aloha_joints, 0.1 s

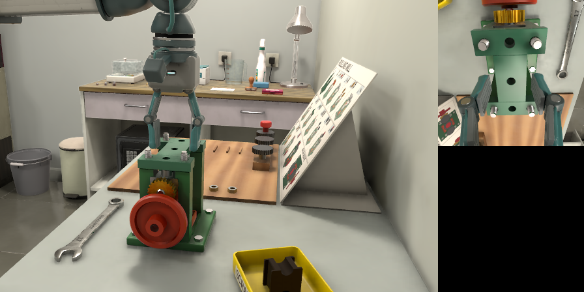R joints -4 93 135 135 0 -93 94, 778 47 159, 0 0 -100, -100 0 0, 52. Torso joints 653. Base. Camera 931 -569 336, -13 95 -28, 99 14 3
[-0.065, 1.631, 0.135, 0.135, -0.002, -1.630, 1.634, 0.54, 0.653, 0.000, 0.000, 0.000]

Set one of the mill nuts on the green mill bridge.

[-0.087, 1.674, 0.141, 0.141, -0.002, -1.673, 1.504, 0.48, 0.653, 0.000, 0.000, 0.000]
